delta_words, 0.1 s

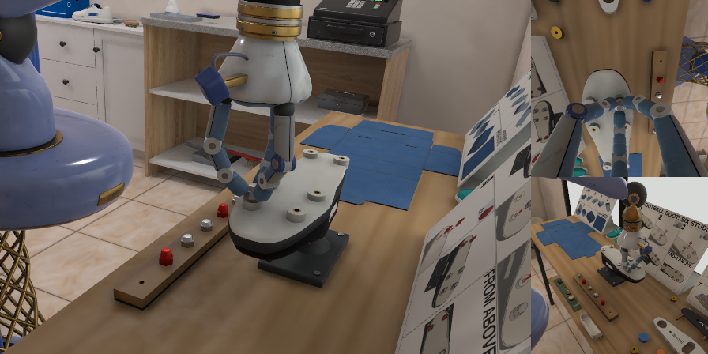R 5 200 467, -1 100 0, -52 -1 85, 12, tips 0 -14 146, 13 7 147, -12 7 146. Base. Camera 356, 3 38 92, 100 -8 0

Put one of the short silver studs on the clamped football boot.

R right 1 up 5 tipaway 0 close 12t500505498i492497497m505496497 B500500500
